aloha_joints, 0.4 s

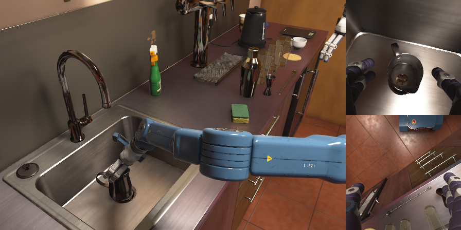R joints 161 0 84 0 -76 -90, 546 -225 1132, 0 0 -100, 0 100 0, 126, tips 0 -75 146, 12 74 147, -12 74 147. L joints 153 73 84 -107 -39 152, 545 693 875, 42 43 -80, 71 -71 0, 94, tips 0 56 145, 12 -55 146, -12 -55 146. Torso joints 665. Camera -187 785 1566, 77 -31 -56, -38 -92 -1
[2.670, 1.277, 1.467, -1.863, -0.688, 2.658, 0.75, 0.000, 0.056, 0.145, 0.012, -0.055, 0.146, -0.012, -0.055, 0.146, 2.802, 0.000, 1.467, 0.000, -1.320, -1.571, 1.00, 0.000, -0.075, 0.146, 0.012, 0.074, 0.147, -0.012, 0.074, 0.147, 0.665]

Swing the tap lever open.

[2.694, 1.283, 1.472, -1.860, -0.710, 2.644, 0.75, 0.000, 0.057, 0.146, 0.012, -0.056, 0.147, -0.012, -0.056, 0.146, 2.803, 0.000, 1.468, 0.000, -1.319, -1.571, 1.00, 0.000, -0.075, 0.146, 0.012, 0.074, 0.147, -0.012, 0.074, 0.147, 0.665]
